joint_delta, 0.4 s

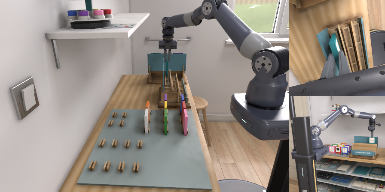R joints 59 62 37 1 80 -142, 395 -542 232, 2 0 -100, -99 12 -2, 11. Torso joints 591. Base. Camera 595 812 581, -3 -91 -40, -100 5 -2

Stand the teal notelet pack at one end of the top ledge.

R500500505500495500498 B500500500
